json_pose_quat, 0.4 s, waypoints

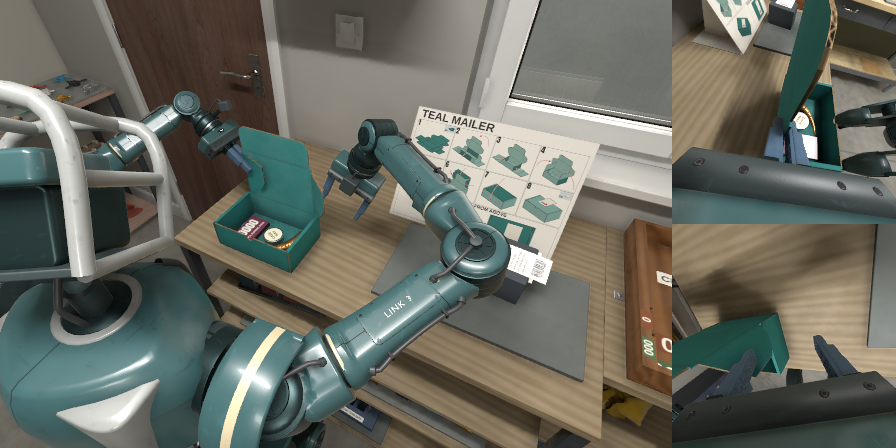R 503 -126 161, 2 37 -93, -9 -92 -37, 80. L 543 150 170, -8 -78 -61, -100 10 0, 5. Base. Camera -87 -375 701, 66 30 -69, 39 -92 -2
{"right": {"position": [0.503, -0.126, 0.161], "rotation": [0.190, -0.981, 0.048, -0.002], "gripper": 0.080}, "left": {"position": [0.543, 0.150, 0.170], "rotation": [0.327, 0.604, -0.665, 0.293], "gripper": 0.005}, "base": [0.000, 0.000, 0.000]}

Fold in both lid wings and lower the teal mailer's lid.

{"right": {"position": [0.483, -0.080, 0.161], "rotation": [0.190, -0.981, 0.044, 0.001]}, "left": {"position": [0.543, 0.150, 0.168], "rotation": [0.320, 0.608, -0.662, 0.299], "gripper": 0.000}, "base": [0.000, 0.000, 0.001]}
